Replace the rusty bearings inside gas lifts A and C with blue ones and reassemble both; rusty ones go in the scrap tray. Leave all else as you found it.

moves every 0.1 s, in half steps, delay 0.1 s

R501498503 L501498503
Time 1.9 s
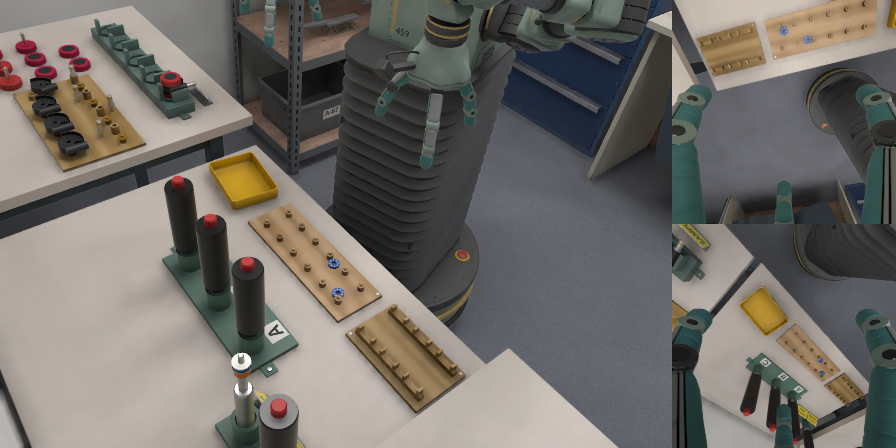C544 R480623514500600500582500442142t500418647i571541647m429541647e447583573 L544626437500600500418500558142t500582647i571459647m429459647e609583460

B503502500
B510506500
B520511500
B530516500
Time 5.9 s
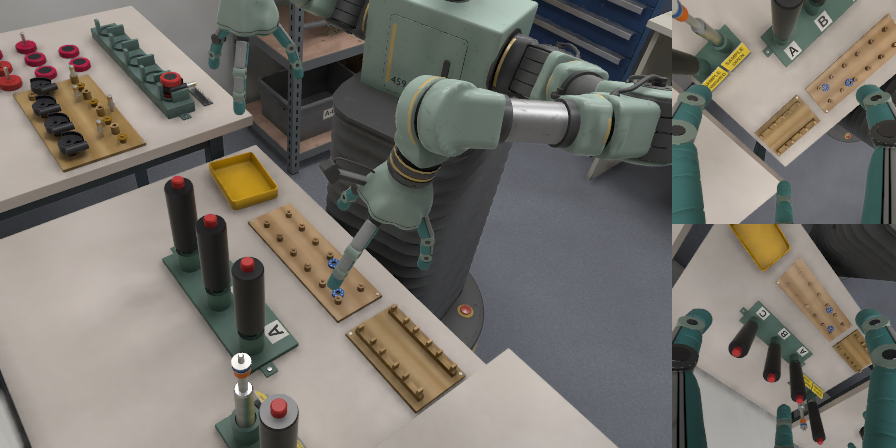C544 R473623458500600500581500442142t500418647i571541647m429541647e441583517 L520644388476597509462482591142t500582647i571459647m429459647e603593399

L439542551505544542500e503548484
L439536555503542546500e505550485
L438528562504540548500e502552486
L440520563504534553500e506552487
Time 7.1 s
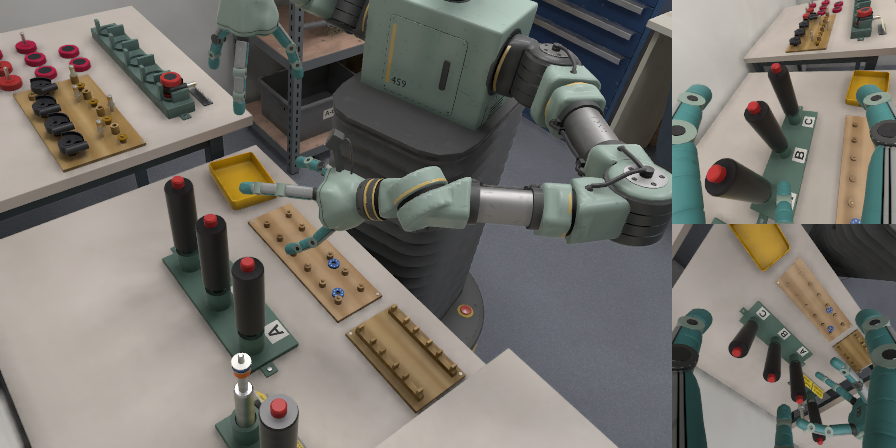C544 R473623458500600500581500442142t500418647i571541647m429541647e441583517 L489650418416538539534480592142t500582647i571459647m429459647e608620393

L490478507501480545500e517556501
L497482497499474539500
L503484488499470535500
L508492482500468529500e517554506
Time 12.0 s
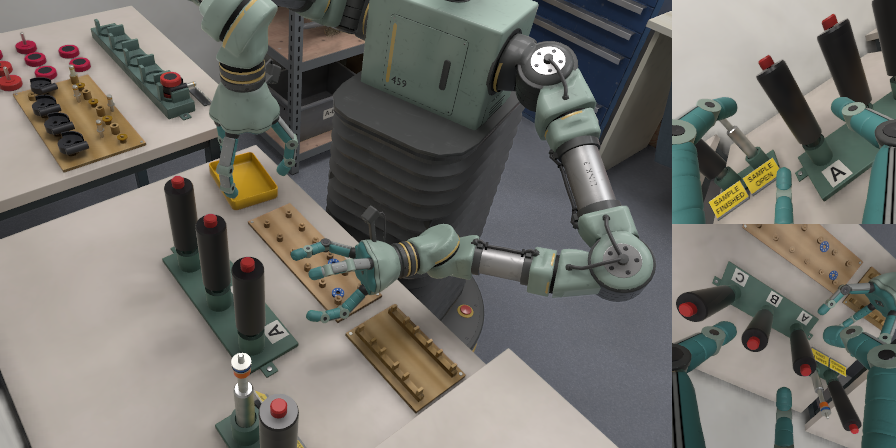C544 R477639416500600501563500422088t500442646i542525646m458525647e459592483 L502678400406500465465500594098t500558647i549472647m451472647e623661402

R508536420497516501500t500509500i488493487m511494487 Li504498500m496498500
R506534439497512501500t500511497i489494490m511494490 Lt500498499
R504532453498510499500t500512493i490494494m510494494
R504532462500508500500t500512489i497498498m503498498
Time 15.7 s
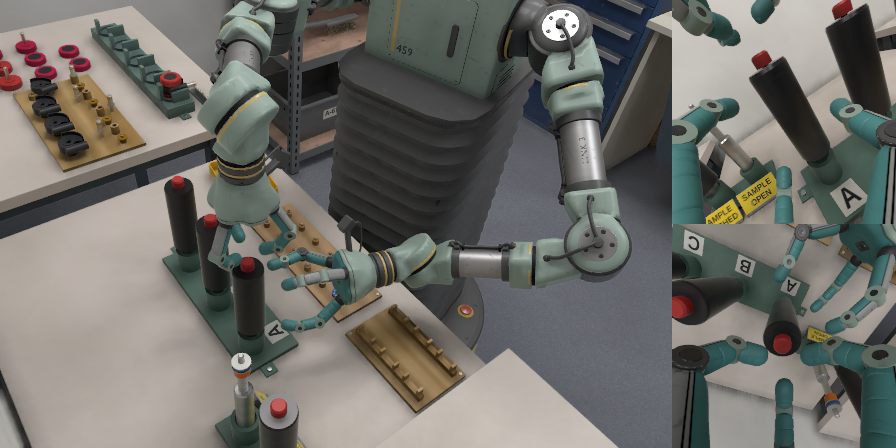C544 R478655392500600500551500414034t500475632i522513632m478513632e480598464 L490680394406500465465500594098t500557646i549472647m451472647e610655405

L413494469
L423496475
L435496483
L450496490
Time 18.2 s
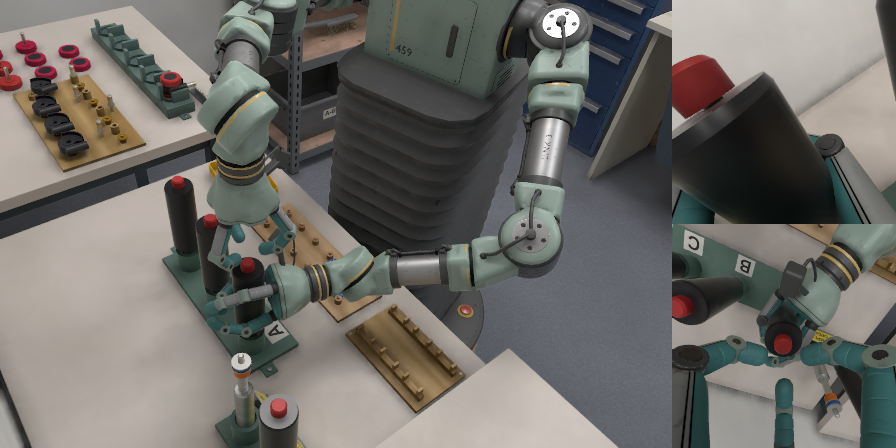C544 R478655392500600500551500414034t500475632i522513632m478513632e479598464 L466680387406500465465500594025t500489629i519483647m481485647e587656407

L499494502
hold
Li501505499
Li501509499m496509499
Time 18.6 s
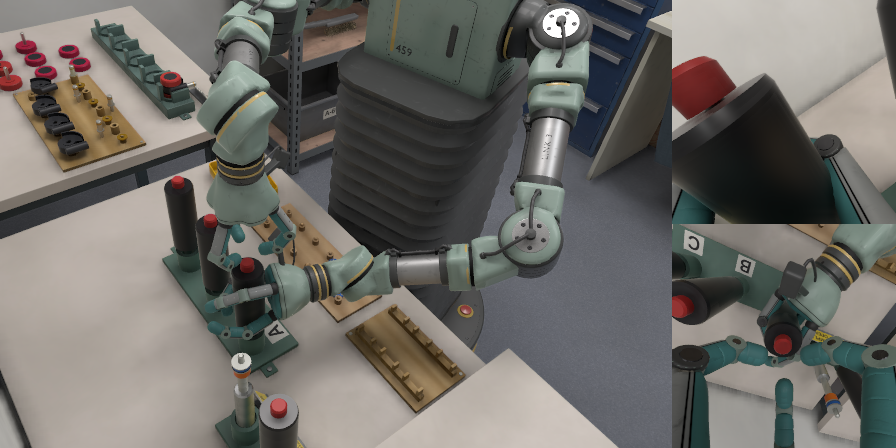C544 R478655392500600500551500414034t500475632i522513632m478513632e479598464 L466680386406500465465500594032t500486623i519485647m471485647e587655407

Li502513499
Li502516499m498509499
R501506507 Li500517499
R502520510 Li499518498
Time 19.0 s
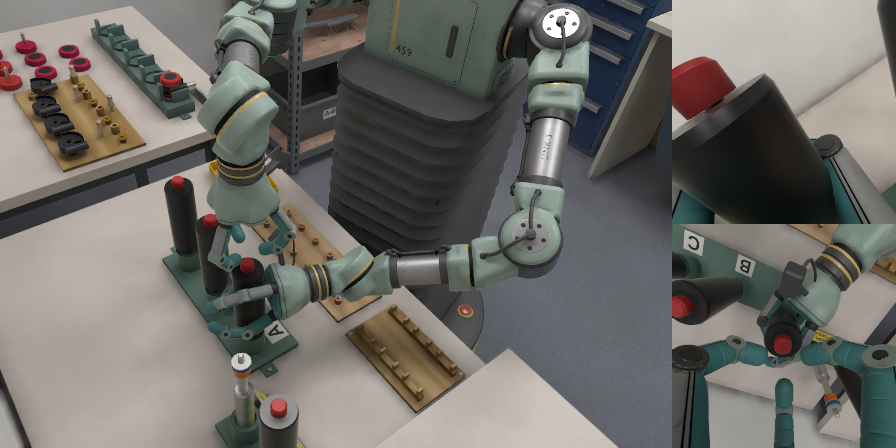C544 R478655392500600500551500414034t500475632i522513632m478513632e479598464 L466680386406500465465500594033t500484622i519484647m471485647e587656407

R502532510
R500536509
R501532507
R501530507
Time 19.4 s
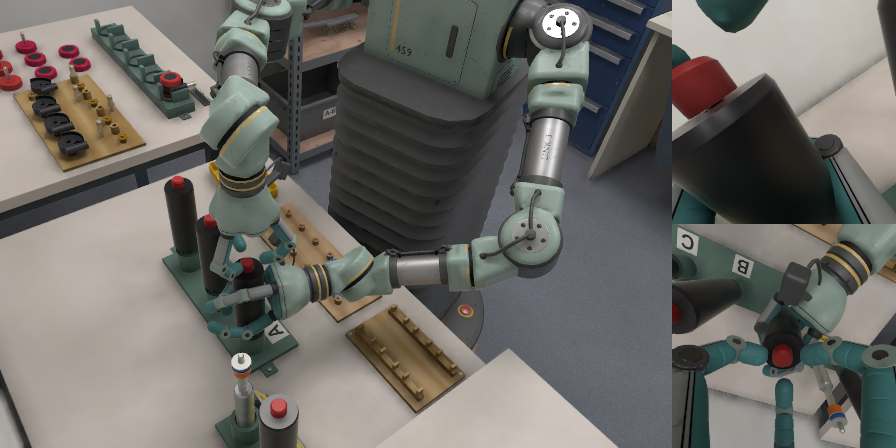C544 R479661393500600500551500414034t500475632i522513632m478513632e478601464 L466680386406500465465500594030t500486623i519485647m471486647e587656407

R500520504
R499510506
hold
hold
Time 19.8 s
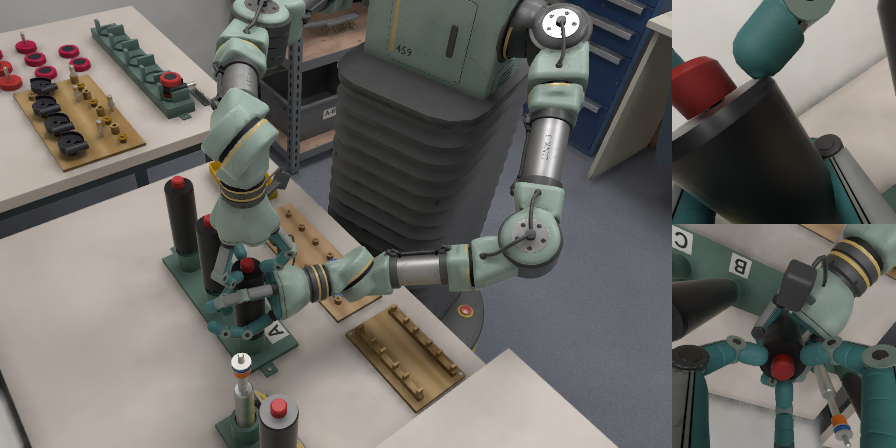C544 R479665393500600500551500414034t500475632i522513632m478513632e477604464 L466680386406499465465500594031t500486623i519486647m471486647e587656407

Ri500500501
Rm500500501
Rt500505501i496498501m504498501
hold
Rt500504500i496498500m504497500
Rt500503500i496497500m504497500
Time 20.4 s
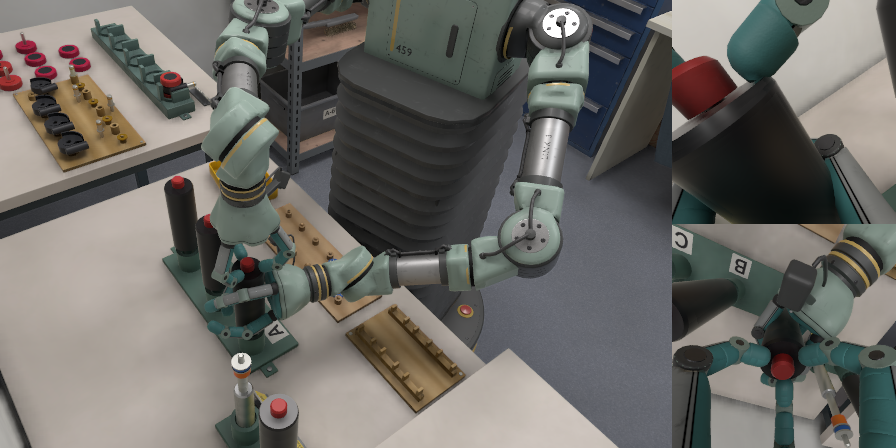C544 R479665393500600500551500414028t500479633i519511633m481512633e477604464 L466680387406499465465500594031t500485623i519486647m471486647e587656407

Rt500503500i496497500m504497500
Ri496498500m504498500
Rt500503500i496498500m504498500
R502500505t500499500i496498500m504498500
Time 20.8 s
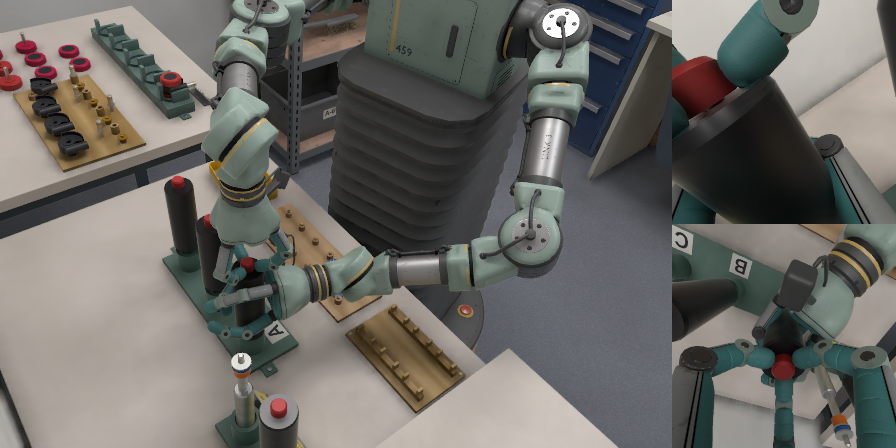C544 R478665393500600500551500414019t500482632i515508632m485509633e477604464 L466680386406499465465500594030t500487623i519486647m471486647e587656407

Rt500502498i495497497m505497497
Rt500510493i487492489m513492489
Rt500517488i480489481m521488481
Rt500517488i479488480m522488480
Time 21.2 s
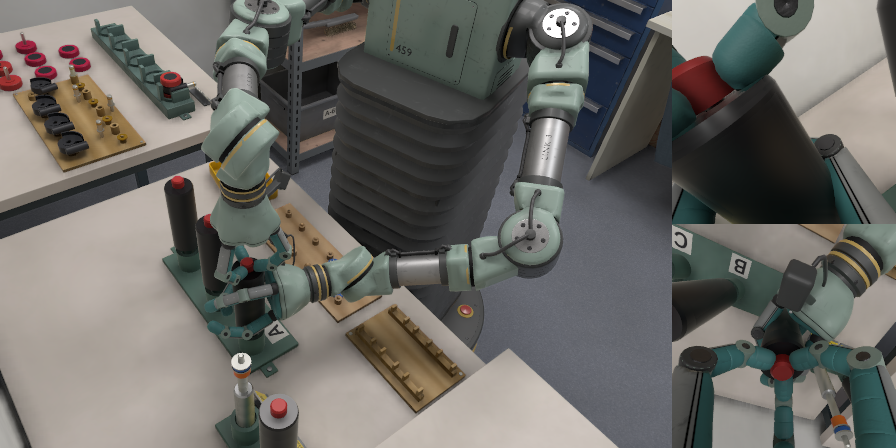C544 R479665393500600500551500414015t500483631i513506631m487507631e477604464 L466680386406499465465500594030t500486623i519486647m471486647e587656407

Ri480490482m521488481
Rt500515490i480490483
R501492507 L500496504
R501488507 L500498504
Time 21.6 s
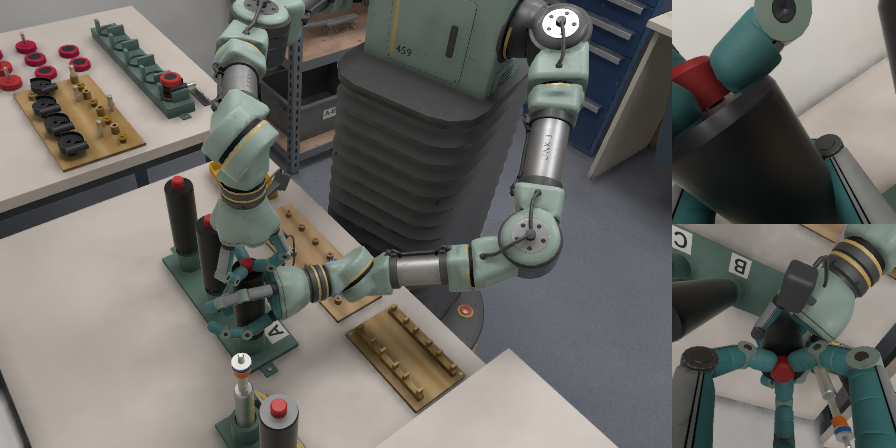C544 R479665393500600500551500414013t500485630i512506630m488507631e477604464 L466680386406499465465500594031t500485622i519486647m471486647e587656407

R501482507
R501478507 L501500503
R502472505 L501502503
R501476507
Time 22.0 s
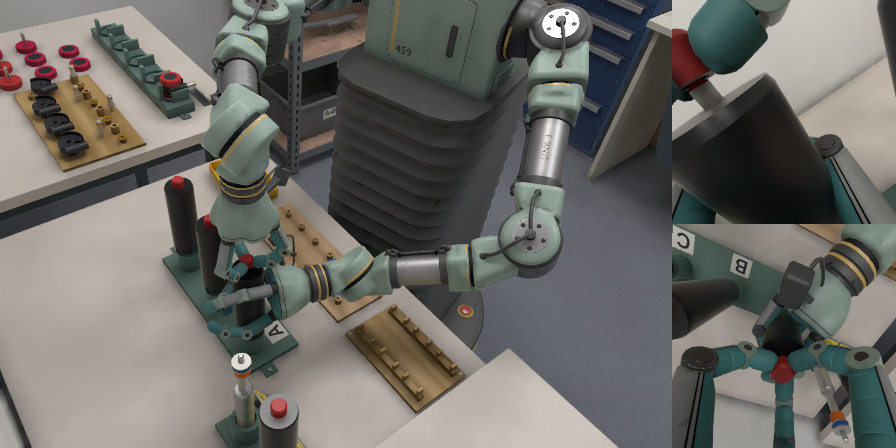C544 R479663393500600500551500414013t500485630i512506630m488507631e477603464 L466680386406500465465500594030t500487624i519486647m472486647e587656407

R500474504
R500470504 L501500503
R500474504
R501482507
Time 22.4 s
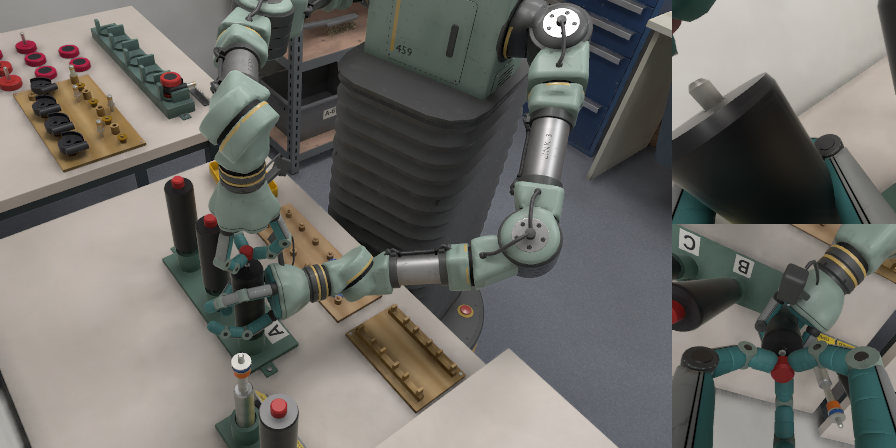C544 R479658393500600500551500414013t500485630i512506630m488507631e478600464 L466680386406500465465500594030t500486623i519486647m472486647e587655407

hold
hold
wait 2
Ri479491484m520486482
R500496509
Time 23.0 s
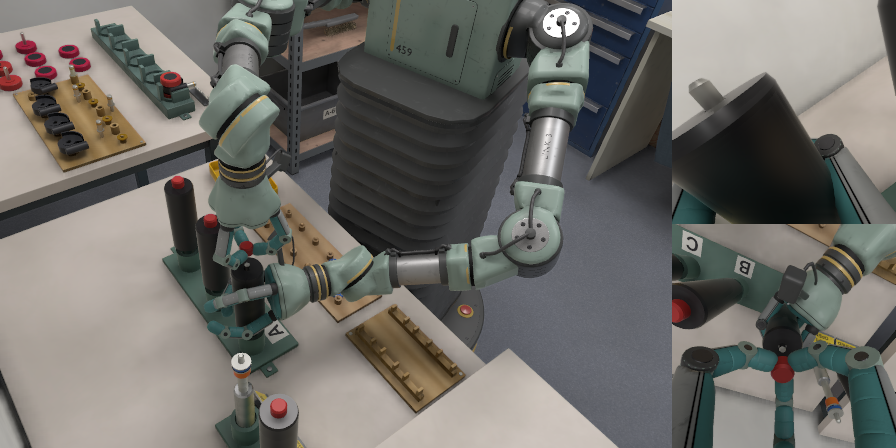C544 R479657393500600500551500414013t500485630i512506630m488507631e478599464 L466680386406500465465500594031t500485623i519486647m472486647e587655407

R499496511
hold
hold
R502498505i481491485m522488481
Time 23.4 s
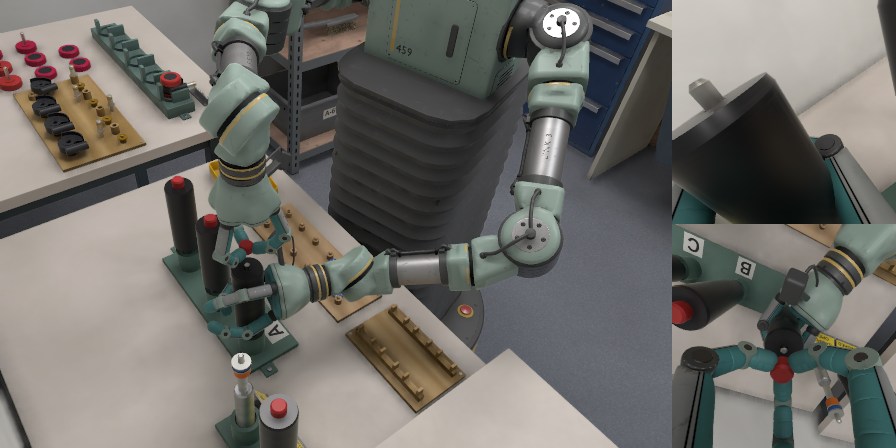C544 R478656394500600500551500414013t500485631i511506630m486506631e477599465 L466680386406500465465500594030t500487624i519486647m472486647e587655407

hold
hold
R492494516
R479486532
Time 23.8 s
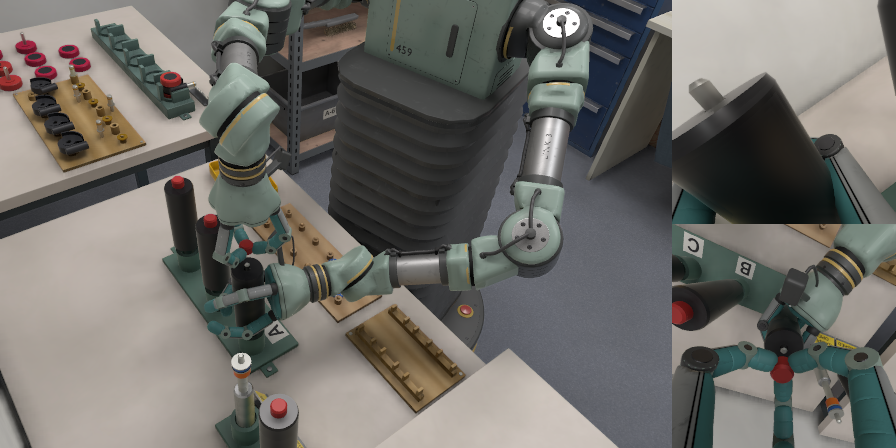C544 R479656394500600500551500414013t500485631i511506630m487507631e477599465 L466680386406500465465500594030t500486623i519486647m472486647e587655407

R458482558
R441484580
R427488596 L500496504
R422492603 L500492504497498501500
